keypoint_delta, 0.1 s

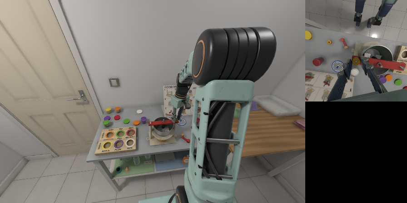R 161 502 488, 0 100 -1, -85 0 -52, 34. Base. Camera 1557, 0 59 81, 100 0 0

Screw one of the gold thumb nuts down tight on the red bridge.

R500500500509500505492500495 B500500500
